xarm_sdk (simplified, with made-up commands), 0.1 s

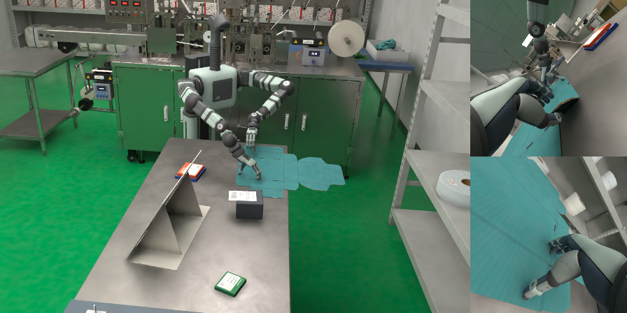R 687 -250 812, 4 2 -100, 85 52 5, 81, tips 13 -13 102, 18 89 104, 3 89 105, -11 90 102. L 487 -92 847, 39 -40 -83, -59 58 -56, 31, tips 12 -18 104, 18 -61 105, 3 -61 105, -10 -62 102. Base. Camera 2076 -1484 1814, -70 57 -44, 62 78 3
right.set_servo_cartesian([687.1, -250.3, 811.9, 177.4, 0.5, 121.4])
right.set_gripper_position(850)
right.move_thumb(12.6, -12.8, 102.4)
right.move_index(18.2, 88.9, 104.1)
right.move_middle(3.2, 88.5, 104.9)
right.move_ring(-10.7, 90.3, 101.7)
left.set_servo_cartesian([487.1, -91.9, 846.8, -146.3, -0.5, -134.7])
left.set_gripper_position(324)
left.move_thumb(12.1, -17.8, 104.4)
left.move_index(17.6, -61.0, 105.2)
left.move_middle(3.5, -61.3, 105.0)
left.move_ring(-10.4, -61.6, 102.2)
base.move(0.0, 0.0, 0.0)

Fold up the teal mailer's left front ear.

right.set_servo_cartesian([683.9, -252.4, 792.3, 178.2, -0.1, 121.4])
right.set_gripper_position(764)
right.move_thumb(12.6, 13.0, 107.3)
right.move_middle(3.3, 74.0, 106.5)
right.move_ring(-10.8, 90.1, 101.8)
left.set_servo_cartesian([512.7, -115.6, 868.1, -146.4, -0.5, -134.6])
left.move_thumb(12.3, -17.8, 104.4)
left.move_index(17.6, -61.8, 105.4)
left.move_middle(3.5, -60.5, 105.0)
left.move_ring(-10.4, -61.8, 102.2)
base.move(0.1, 0.0, 0.0)
